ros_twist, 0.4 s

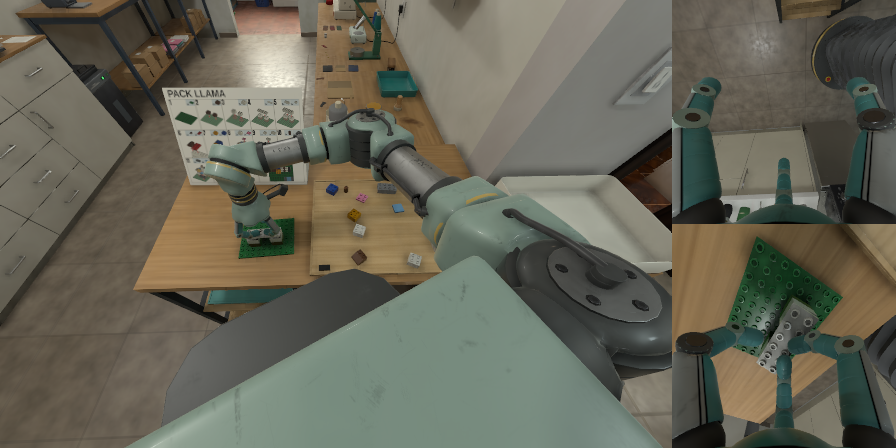R 479 1 902, 0 0 -100, -93 36 0, 26, tips 0 -33 134, 12 7 133, -14 8 133. L 291 449 1166, 0 0 -100, 0 -100 0, 142, tips 0 82 147, 71 -41 147, -71 -41 147. Base. Head -27 56. Camera 89 -29 1439, 50 -25 -83, -45 -89 0

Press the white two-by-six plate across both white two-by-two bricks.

right_twist: {linear: {x: 0.000, y: -0.002, z: -0.008}, angular: {x: 0.00, y: 0.00, z: 0.00}}
right_gripper: {position: 0.016}
right_thumb: {thumb_x: 0.000, thumb_y: 0.000, thumb_z: 0.000}
right_index: {index_x: -0.014, index_y: -0.008, index_z: 0.000}
right_middle: {middle_x: 0.011, middle_y: -0.007, middle_z: 0.000}
left_twist: {linear: {x: 0.000, y: 0.000, z: 0.000}, angular: {x: 0.00, y: 0.00, z: 0.00}}
left_gripper: {position: 0.142}
left_thumb: {thumb_x: 0.000, thumb_y: 0.000, thumb_z: 0.000}
left_index: {index_x: 0.000, index_y: 0.000, index_z: 0.000}
left_middle: {middle_x: 0.000, middle_y: 0.000, middle_z: 0.000}
cmd_vel: {linear: {x: 0.000, y: 0.000}, angular: {z: 0.000}}
head: {pan: 0.00, tilt: 0.00}
